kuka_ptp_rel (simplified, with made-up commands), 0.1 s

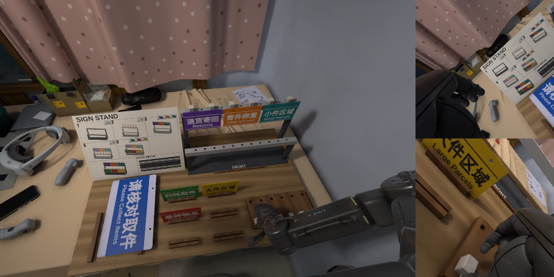R joints 48 53 -120 113 -13 -66 111, 321 -227 94, 0 -10 -100, 100 0 0, 16, tips 13 19 105, 12 60 105, 5 37 62, -8 33 56, -18 33 50. L joints 72 135 -45 141 114 -63 16, 265 385 582, 0 0 -100, -100 0 0, 81, tips 13 10 103, 18 -89 104, 3 -90 105, -11 -90 102, -24 -88 86. Torso joints 916. Base. Head -8 50. Camera 127 -10 822, 64 -9 -77, -14 -99 0

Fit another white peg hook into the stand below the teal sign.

R: PTP_REL {A1 -0.74, A2 -0.69, A3 0.20, A4 -1.40, A5 -0.41, A6 0.48, A7 0.51}
R: GRIP(10.5)
R: SET_thumb({thumb_x -0.9, thumb_y -5.7, thumb_z 1.0})
R: SET_index({index_x -0.9, index_y 4.9, index_z 1.0})
R: SET_ring({ring_x 0.0, ring_y 1.0, ring_z 2.0})
R: SET_little({little_x 0.0, little_y -1.0, little_z 2.0})
